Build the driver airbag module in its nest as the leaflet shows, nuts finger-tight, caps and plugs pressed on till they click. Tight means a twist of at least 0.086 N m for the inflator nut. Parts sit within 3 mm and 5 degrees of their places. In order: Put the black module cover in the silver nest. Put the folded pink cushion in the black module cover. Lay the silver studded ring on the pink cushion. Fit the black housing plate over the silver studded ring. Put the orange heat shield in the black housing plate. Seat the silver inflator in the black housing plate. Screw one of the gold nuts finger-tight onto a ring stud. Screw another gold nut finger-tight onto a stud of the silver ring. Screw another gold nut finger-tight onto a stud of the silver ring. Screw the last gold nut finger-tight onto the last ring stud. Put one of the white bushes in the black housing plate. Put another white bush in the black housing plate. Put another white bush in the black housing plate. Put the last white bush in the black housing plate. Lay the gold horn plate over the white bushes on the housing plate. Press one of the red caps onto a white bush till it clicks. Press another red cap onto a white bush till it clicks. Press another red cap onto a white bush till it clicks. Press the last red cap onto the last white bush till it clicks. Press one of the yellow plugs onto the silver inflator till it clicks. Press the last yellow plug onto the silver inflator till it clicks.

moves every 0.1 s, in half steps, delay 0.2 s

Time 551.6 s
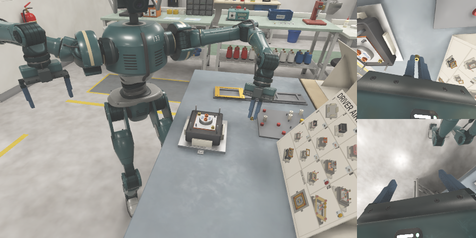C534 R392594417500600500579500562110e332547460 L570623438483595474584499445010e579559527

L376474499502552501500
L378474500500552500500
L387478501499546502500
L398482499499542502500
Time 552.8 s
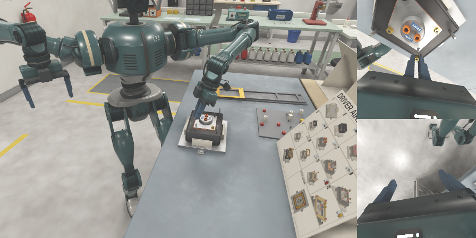C534 R393594417500600500579500562110e332547460 L517625438470595494522501402010e573556503

hold
hold
hold
L501506498
L502514497
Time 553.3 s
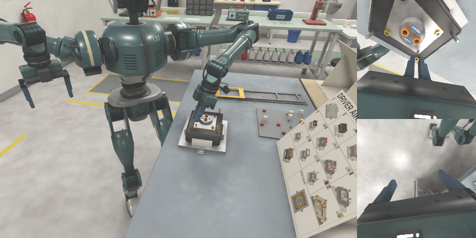C534 R392594417500600500579500562110e332547460 L517627438470595494522500402010e573557503

L501518498e500500497
L500516500
L500512500
L500512500
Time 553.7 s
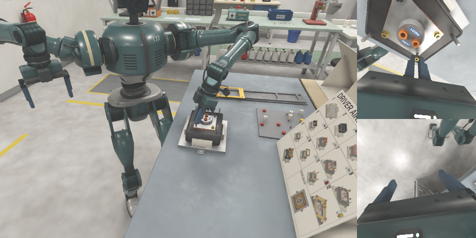C534 R393594417500600500579500562110e332547460 L517629438470595494522501402010e573557502

L500512500
L500510500
hold
hold
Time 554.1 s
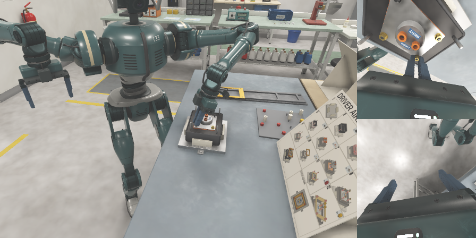C534 R393594417500600500579500562110e332547460 L517631438470595494522500402010e573558502

L500506500500500500510
L500506500500500500508
hold
hold
L500498500499500494500
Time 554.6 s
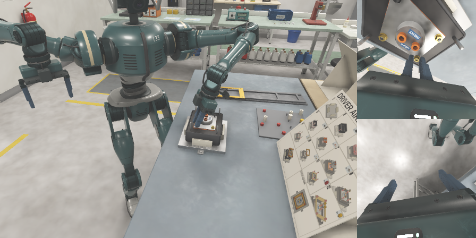C534 R393594417500600500579500562110e332547460 L517632438470595494522501402018e573558502

L503498500503500485500
L503500500506500475500
L503500500506500470500
L502500501507500469500
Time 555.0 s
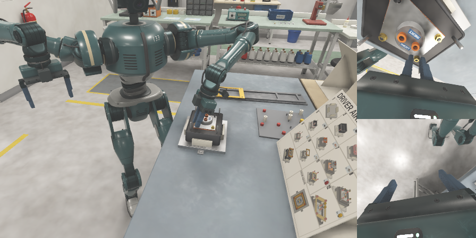C534 R393594417500600500579500562110e332547460 L518632438474596494522500402018e572557500

L500498500506500470500
L500498500505500479500
L500498500502500490500
L502500501
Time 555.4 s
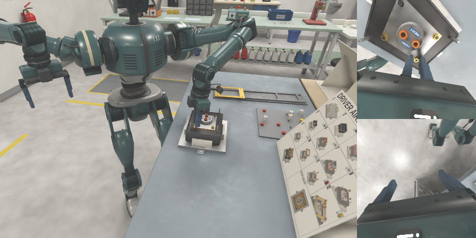C534 R392594417500600500579500562110e332547460 L518632438496600499521500402018e566550492

hold
hold
hold
L500500500500500500482
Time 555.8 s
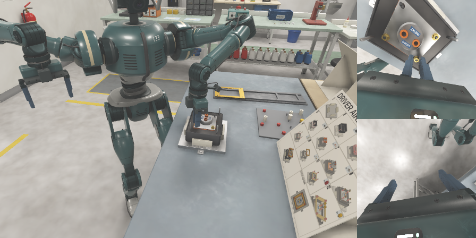C534 R392594417500600500579500562110e332547460 L518632438500600500522500402018e564549491

hold
hold
hold
hold
hold
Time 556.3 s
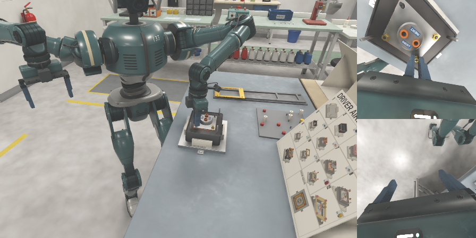C534 R392594417500600500579500562110e332547460 L518632438500600500522500402010e564549491

L500502500
hold
L500504500
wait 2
L500504500500546500500
L500504500500594500500
L500504500500616500500e506514502
L500504500500616500500
L500504500500616500500
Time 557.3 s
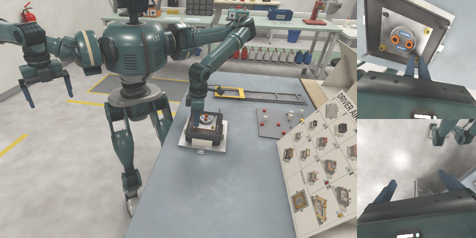C534 R392594417500600500579500562110e332547460 L518632438500600500479500402010e565551491

L502504501500618500500
L502504501498620499500e504512501
L502504501498618499500
L502504501500618500500
